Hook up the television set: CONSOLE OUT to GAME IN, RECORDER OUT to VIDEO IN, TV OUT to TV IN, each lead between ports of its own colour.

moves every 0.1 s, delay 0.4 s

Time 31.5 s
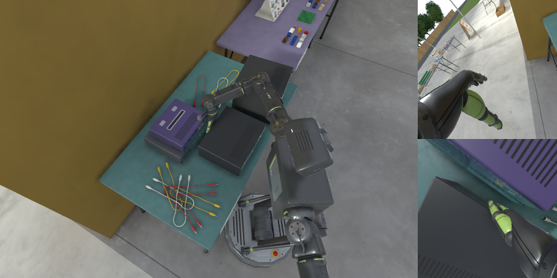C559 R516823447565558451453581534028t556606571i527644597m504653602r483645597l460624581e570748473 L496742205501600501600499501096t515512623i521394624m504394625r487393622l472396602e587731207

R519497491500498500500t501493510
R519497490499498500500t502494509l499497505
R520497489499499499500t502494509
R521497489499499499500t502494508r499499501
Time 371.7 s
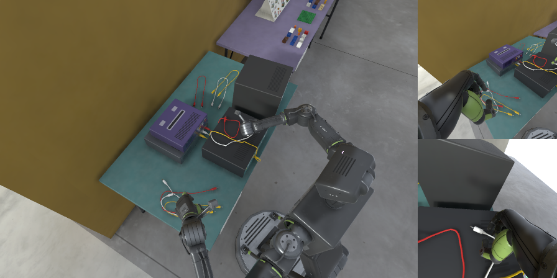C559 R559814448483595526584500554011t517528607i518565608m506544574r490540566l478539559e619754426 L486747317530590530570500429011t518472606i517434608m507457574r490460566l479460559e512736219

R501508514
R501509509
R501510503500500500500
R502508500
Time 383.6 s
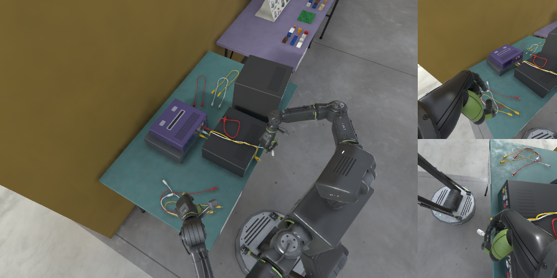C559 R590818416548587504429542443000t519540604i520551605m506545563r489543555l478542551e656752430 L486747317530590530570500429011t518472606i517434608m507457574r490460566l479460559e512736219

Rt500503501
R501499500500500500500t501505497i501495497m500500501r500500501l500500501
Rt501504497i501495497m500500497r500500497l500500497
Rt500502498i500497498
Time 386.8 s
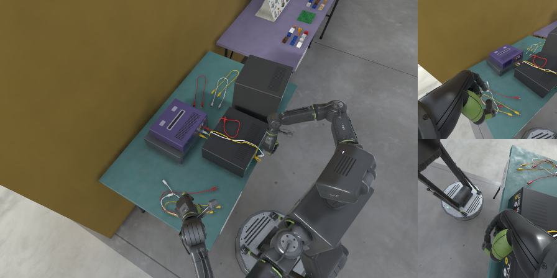C559 R593819414547587512440542432000t517539606i519551607m507543568r490541561l478540555e655752430 L486747317530590530570500429011t518472606i517434608m507457574r490460566l479460559e512736219

R504498501499517499500t500490501i498514501m500501504r500501503l501498503
R504497501499518499500t500490501r500501503
R503497501499518499500m500500502r500500502l500500502
R503498501499519499500t500498500m500500502
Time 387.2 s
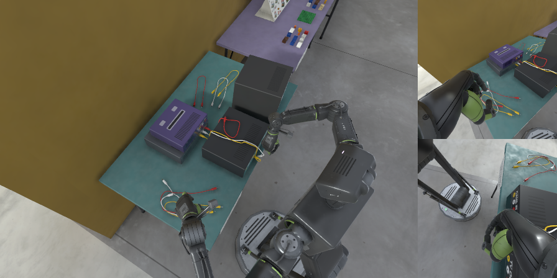C559 R594819414549587506432542440000t517537606i519554607m507543569r490541562l479540556e657752430 L486747317530590530570500429011t518472606i517434608m507457574r490460566l479460559e512736219

R504498501499519499500m500499502r500499501l500500501
R504498501499518499500r500499501
R504498501499518499500
R503498501499518499500
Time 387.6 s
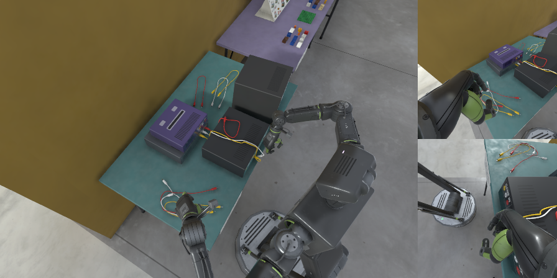C559 R595818414550586492420543458012t517528607i517565608m507544572r490541565l479539559e661751429 L486747317530590530570500429011t518472606i517434608m507457574r490460566l479460559e512736219

R503498501499518499500
R503498502499518499500
R504499501498518499500e511495497
R503499501498518499500
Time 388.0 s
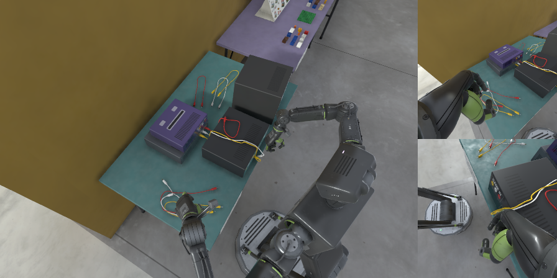C559 R596817414547585477412544481011t517528607i517566608m507543574r490540566l479539559e667751428 L486747317530590530570500429011t518472606i517434608m507457574r490460566l479460559e512736219

R503499501499519498500
R503499501499518498500
R503499501498518499500
R503499501498518499500
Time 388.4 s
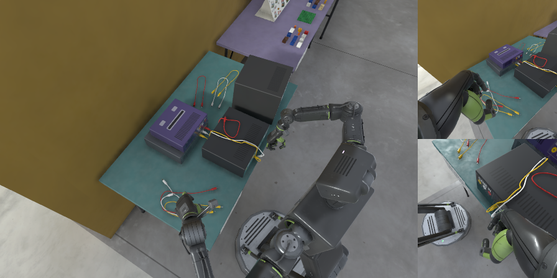C559 R597817414540583462411545505011t517528607i517566608m507543574r490540566l479539559e672749427 L486747317530590530570500429011t518472606i517434608m507457574r490460566l479460559e512736219

R502499501498518499500
R502500501497518499500
R502500501497518499500
R503500501497518499500
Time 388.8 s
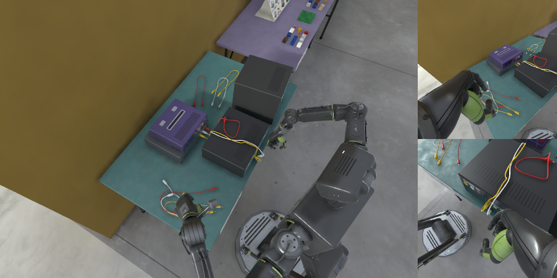C559 R597817414530581450417548528011t517528607i517566608m507543574r490540566l479539559e676748425 L486747317530590530570500429011t518472606i517434608m507457574r490460566l479460559e512736219

R502500501497518499500
R502500501497518499500
R501501501497518499500
R501501501497518499500
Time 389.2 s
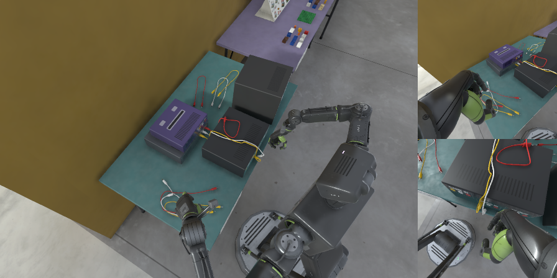C559 R597817415515579440428550548011t517528607i517566608m507543574r490540566l479539559e680748423 L486747317530590530570500429011t518472606i517434608m507457574r490460566l479460559e512736219

R501501501497518500500
R501501501497518500500
R501502500497518501500
R500502501497518502500
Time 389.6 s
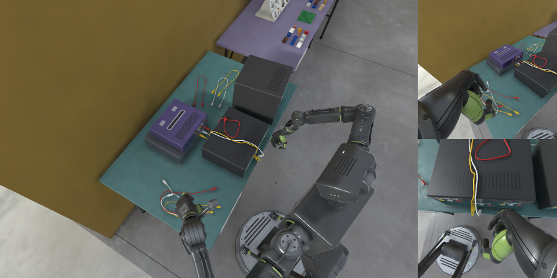C559 R597818415497575434447555564011t517528607i517566608m507543574r490540566l479539559e685747421 L486747317530590530570500429011t518472606i517434608m507457574r490460566l479460559e512736219

R500502501496518502500
R499503501496518502500
R498504501497518502500
R497505501497518503500
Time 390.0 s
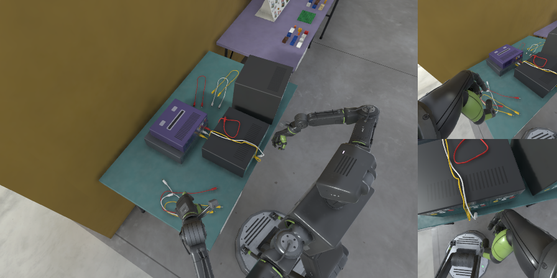C559 R596818416477571434465557574011t517528607i517566608m507543574r490540566l479539559e688746419 L486747317530590530570500429011t518472606i517434608m507457574r490460566l479460559e512736219

R495506502497518505500
R493509503498517506500
R490512503499516507500
R486516500499516508500e490509505
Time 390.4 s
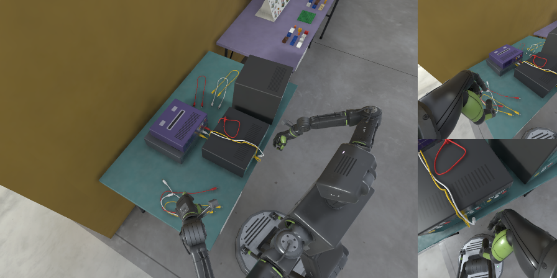C559 R594820417457567439484561578011t517528607i517566608m507543574r490540566l479539559e690746417 L486747317530590530570500429011t518472606i517434608m507457574r490460566l479460559e512736219

R483518497499514508500
R481516494500509506500
R484514493500505503500
R491507496500503502500
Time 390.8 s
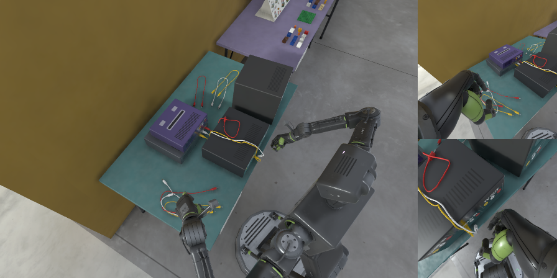C559 R589826418437560451497562579011t517528607i517566608m507543574r490540566l479539559e689749418 L486747317530590530570500429011t518472606i517434608m507457574r490460566l479460559e512736219

R498502498
hold
hold
hold
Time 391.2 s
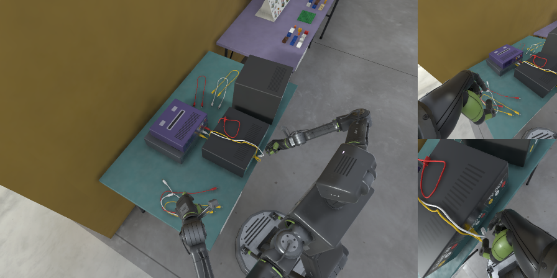C559 R582831416429555457500562579011t517528607i517566608m507543574r490540566l479539559e684755420 L486747317530590530570500429011t518472606i517434608m507457574r490460566l479460559e512736219

hold
R497500499
R494501498
R493502497
R493502496
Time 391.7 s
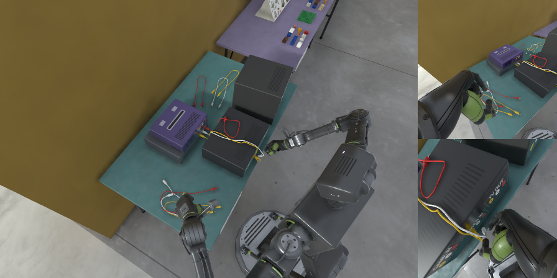C559 R582832416428555457500562579011t517528607i517566608m507543574r490540566l479539559e683756420 L486747317530590530570500429011t518472606i517434608m507457574r490460566l479460559e512736219

R494502496
R495502498
R496501498
R498500498
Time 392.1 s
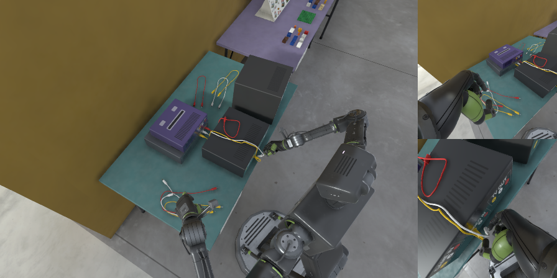C559 R578833415428555457500562579011t517528607i517566608m507543574r490540566l479539559e680758421 L486747317530590530570500429011t518472606i517434608m507457574r490460566l479460559e512736219

hold
hold
Rt500505500i501494500
R500499500
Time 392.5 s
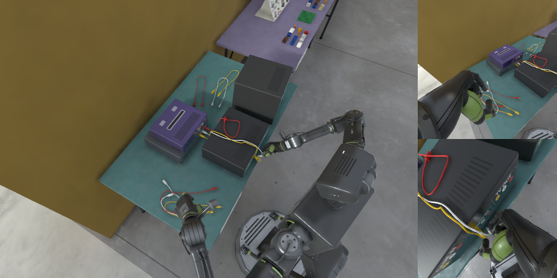C559 R576834414428555457500562579011t517528607i517566608m507543574r490540566l479539559e679759422 L486747317530590530570500429011t518472606i517434608m507457574r490460566l479460559e512736219

Ri501494500
Ri500494500
Rt500501500i500494500
Rt501502499i501494499
Rt500503499i501495499
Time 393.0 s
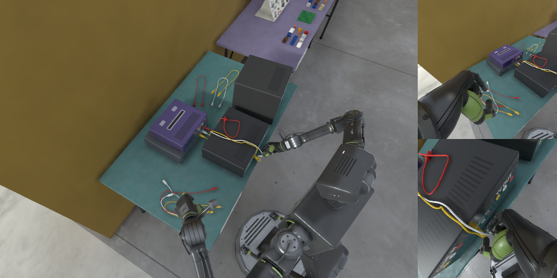C559 R576834414428555457500562579005t517532607i518561608m507543574r490540566l479539559e679760422 L486747317530590530570500429011t518472606i517434608m507457574r490460566l479460559e512736219

Rt500504500
Rt500504500i501495499
Rt500504500
Rt500505499
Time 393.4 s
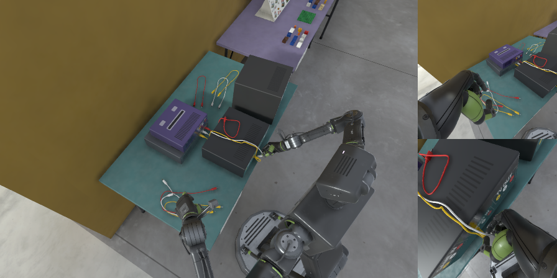C559 R576833414428555457500562579000t518535606i519554608m507543574r490540566l479539559e678760422 L486747317530590530570500429011t518472606i517434608m507457574r490460566l479460559e512736219

Rt500504498i500496497
Rt501511493i502489492m500500498r500501498l500501498
Rt502518488i504483487m500500497r500500497l501500497
Rt502519487i504482486m500500497r500500497l501501497
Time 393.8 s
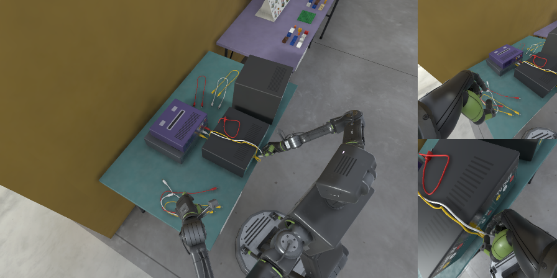C559 R576833414428555457500562579000t518537607i520552609m507543574r490540566l479539559e678760422 L486747317530590530570500429011t518472606i517434608m507457574r490460566l479460559e512736219

Rt502518488i504483487m500500497r500500497l501501497
Rm500500497r500500497
Rt502517490i503485489m500500497r500500497l500500498
Rm500500497r500501497l500500498
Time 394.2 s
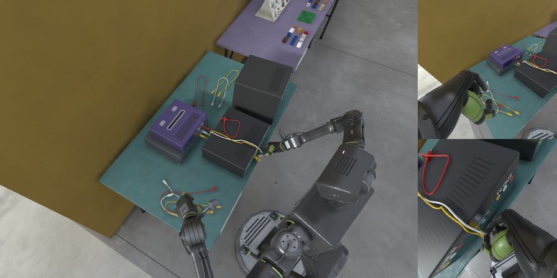C559 R576833414428555457500562579000t518538606i519550607m507543571r490540563l479539557e678760422 L486747317530590530570500429011t518472606i517434608m507457574r490460566l479460559e512736219

Rm500500497l500500498
Rm500500497r500501497l500501498
Rm500500497l500501498
Rm500501498r500501498
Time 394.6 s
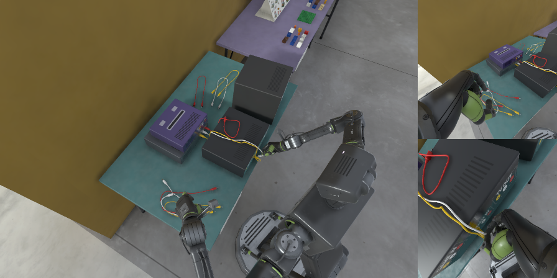C559 R576834414428555457500562579000t518540605i520549606m507543567r490541559l479540554e678760422 L486747317530590530570500429011t518472606i517434608m507457574r490460566l479460559e512736219

Rl500501499
Rm500501499r499502499
hold
hold
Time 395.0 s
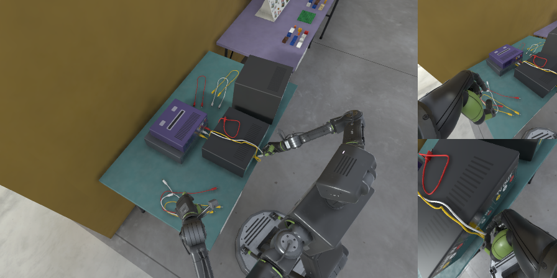C559 R576834414428555457500562579000t518540605i520549606m507543564r490541557l478541552e678760422 L486747317530590530570500429011t518472606i517434608m507457574r490460566l479460559e512736219

R504496498499500496500
R508492497497500491500
R511488497494499487500
R512485496492499485500
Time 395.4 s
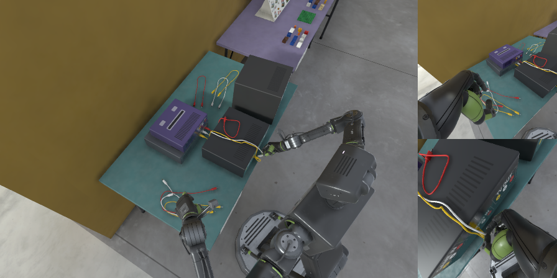C559 R576833414428555457500562579000t518540605i520549606m507545563r489543556l478542551e678760422 L486747317530590530570500429011t518472606i517434608m507457574r490460566l479460559e512736219

R511484495492498485500
R508484496492498487500
R506486498492498490500
R505489499494498493500e494491504
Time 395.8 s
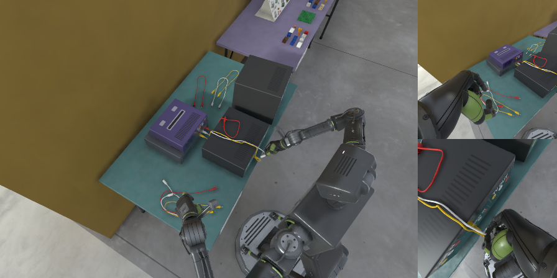C559 R581829412439563452511567573000t518540605i520549606m507545563r489543556l478542551e678755423 L486747317530590530570500429011t518472606i517434608m507457574r490460566l479460559e512736219

R504493499497499496500e495493503
Re499500500
hold
hold
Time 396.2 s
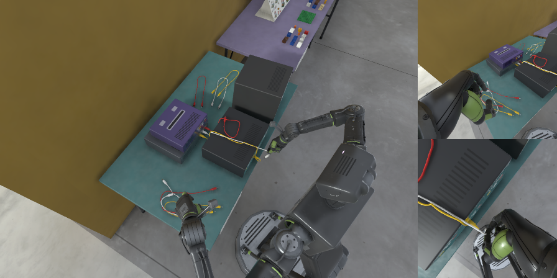C559 R583824411450566444520572567000t518540605i520549606m507545563r489543556l478542551e676752425 L486747317530590530570500429011t518472606i517434608m507457574r490460566l479460559e512736219

hold
hold
hold
hold
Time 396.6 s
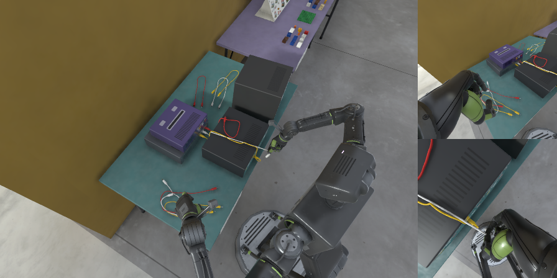C559 R583823411452566442521573565000t518540605i520549606m507545563r489543556l478542551e675751425 L486747317530590530570500429011t518472606i517434608m507457574r490460566l479460559e512736219

R505500498
R508500497
R509500496
R501499500
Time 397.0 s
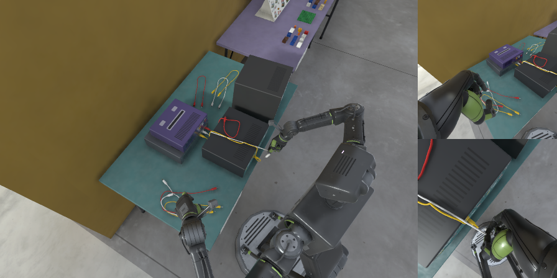C559 R583823411452566442521573565000t518540605i520549606m507545563r489543556l478542551e675751425 L486747317530590530570500429011t518472606i517434608m507457574r490460566l479460559e512736219

R500500501
Rt503518489
hold
hold
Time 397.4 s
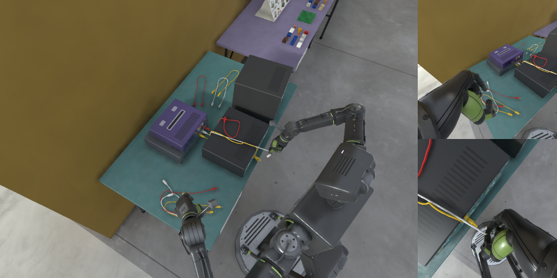C559 R584823410452566442521573565000t517539606i520549606m507545563r489543556l478542551e676751425 L486747317530590530570500429011t518472606i517434608m507457574r490460566l479460559e512736219

hold
hold
hold
hold
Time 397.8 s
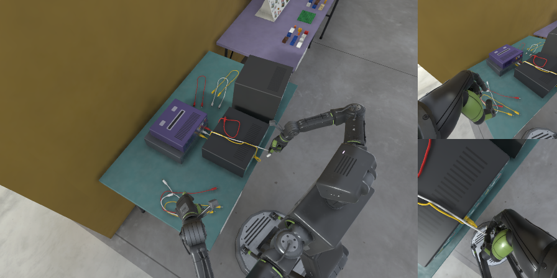C559 R584823410452566442521573565000t517539606i520549606m507545563r489543556l478542551e675751425 L486747317530590530570500429011t518472606i517434608m507457574r490460566l479460559e512736219

R502500499
R504500498
R506499498
R506498498
R506498497
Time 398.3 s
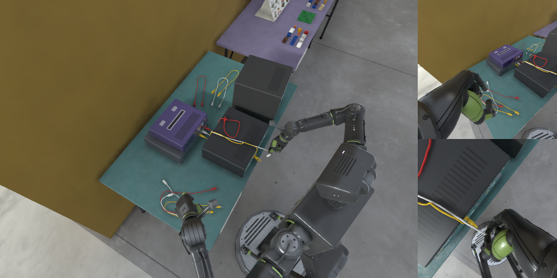C559 R584823410452566443521573565000t517539606i520549606m507545563r489543556l478542551e676751425 L486747317530590530570500429011t518472606i517434608m507457574r490460566l479460559e512736219

R507499497
R507499497
R506498498
R505498498
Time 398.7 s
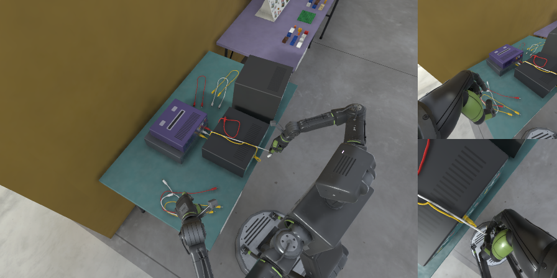C559 R586823410452566443521573566000t517539606i520549606m507545563r489543556l478542551e677751424 L486747317530590530570500429011t518472606i517434608m507457574r490460566l479460559e512736219

R504499498
R504499498
R505498499
R505498499
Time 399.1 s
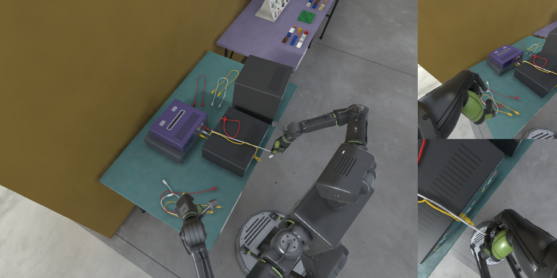C559 R588822409452566443521573566000t517539606i520549606m507545563r489543556l478542551e679750424 L486747317530590530570500429011t518472606i517434608m507457574r490460566l479460559e512736219

R504498498
R504499498
R504499498
R504499498
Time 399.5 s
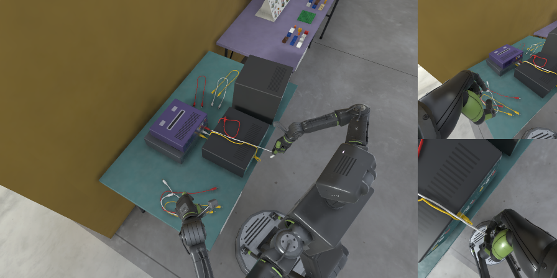C559 R589822408452566443521573565000t517539606i520549606m507545563r489543556l478542551e680750423 L486747317530590530570500429011t518472606i517434608m507457574r490460566l479460559e512736219

R504498498
R504498499
hold
hold
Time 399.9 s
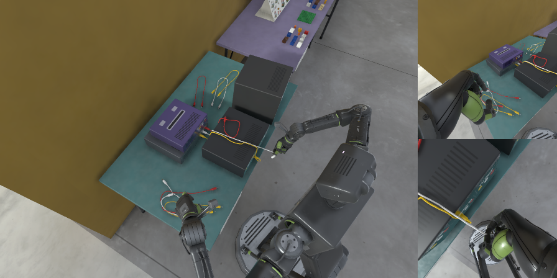C559 R590822408452566443521573565000t517539606i520549606m507545563r489543556l478542551e681749423 L486747317530590530570500429011t518472606i517434608m507457574r490460566l479460559e512736219

hold
hold
R502495502502496499500
R502489505505492498500
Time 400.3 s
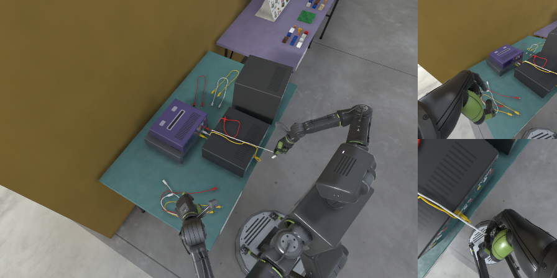C559 R591822407452566443521573565000t517539606i520549606m507545563r489543556l478542551e682749422 L486747317530590530570500429011t518472606i517434608m507457574r490460566l479460559e512736219

R502485507507488498500
R502484508509486498500
R502484510510485498500
R502484510510484498500
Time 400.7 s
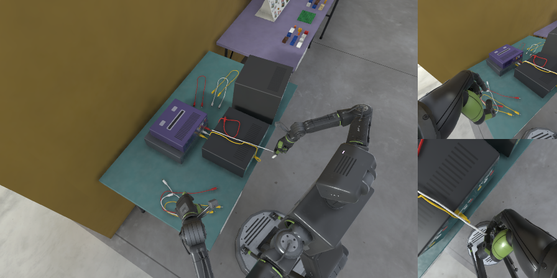C559 R592820409456569442518570569000t517539606i520549606m507545563r489543556l478542551e682748422 L486747317530590530570500429011t518472606i517434608m507457574r490460566l479460559e512736219

R502486510510484498500
R502487511510484499500
R502489511509484500500
R502490512509485500500
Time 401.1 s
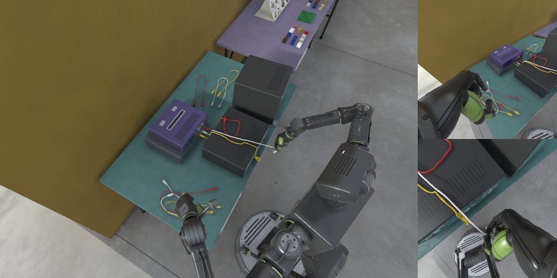C559 R593813413472578444503559581000t517539606i520549606m507545563r489543556l478542551e681746423 L486747317530590530570500429011t518472606i517434608m507457574r490460566l479460559e512736219

R502491512509485501500
R501492512509484502500
R501494513509484502500
R501495513509484502500
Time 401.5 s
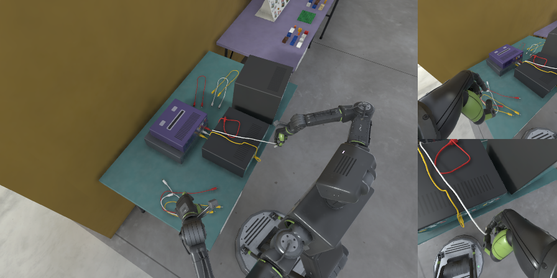C559 R594809417484585450486548586000t517539606i520549606m507545563r489543556l478542551e681745423 L486747317530590530570500429011t518472606i517434608m507457574r490460566l479460559e512736219

R500495513509484503500
R499496513508484504500
R498497513508484504500
R497497514508484505500
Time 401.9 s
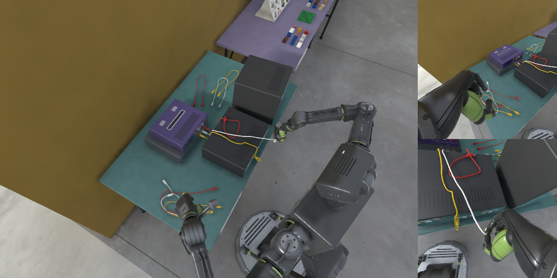C559 R595807424495592461461534586000t517539605i520549606m507545563r489543556l478542551e683744422 L486747317530590530570500429011t518472606i517434608m507457574r490460566l479460559e512736219

R496498514508484505500
R495499515507484505500
R492499515507484506500
R491499515507484507500
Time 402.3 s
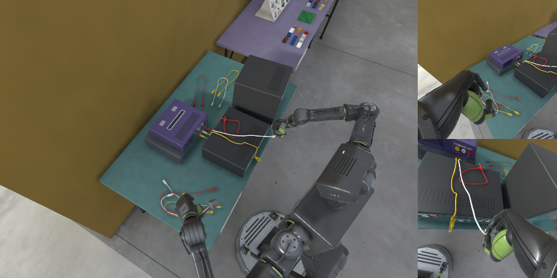C559 R594806431498596472440521577000t517539605i520549606m507545563r489543556l478542551e686744421 L486747317530590530570500429011t518472606i517434608m507457574r490460566l479460559e512736219

R489500515506484507500
R488501515505484507500e496500503
R486501516505484508500e492498505
R485502516505485508500e490503505
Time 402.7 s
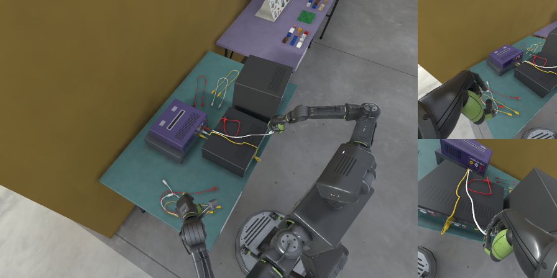C559 R590805438496598482421507561000t517539605i520549606m507545563r489543556l478542551e686744420 L486747317530590530570500429011t518472606i517434608m507457574r490460566l479460559e512736219

R485504516505484508500e488505506
R486507515504484509500e486509506
R487512513503486509500e487511505
R491519509503489507500
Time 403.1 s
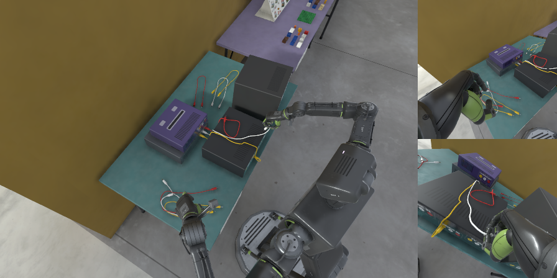C559 R584806445488599488409494541000t517539605i520549607m507545563r489543556l478542551e683744422 L486747317530590530570500429011t518472606i517434608m507457574r490460566l479460559e512736219

R498520504502493505500
R504520500
R507518498
R506515496
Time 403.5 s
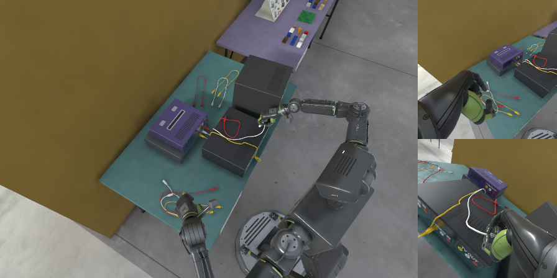C559 R578811451480597489404483522000t517539605i520549606m507545563r489543556l478542551e678747424 L486747317530590530570500429011t518472606i517434608m507457574r490460566l479460559e512736219

R503511496500499500500
hold
hold
hold
